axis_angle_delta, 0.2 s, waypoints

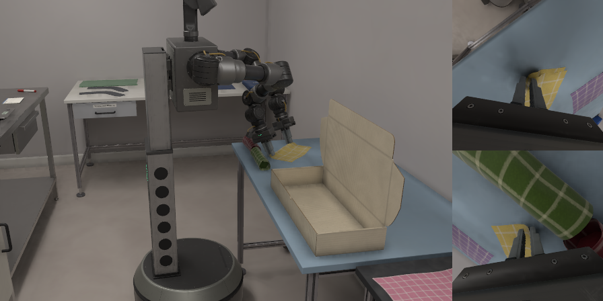R 418 -26 21, 34 -24 -91, -63 66 -41, 11. L 567 132 21, 23 -34 -91, 63 -66 41, 10. Base. Camera -221 -1989 776, 20 92 -34, 98 -21 -1

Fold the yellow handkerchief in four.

right position: -0.2 0.2 0.1; gripper: 1.4
left position: -0.2 0.2 0.1; gripper: 1.5
base: 0.0 0.0 0.0
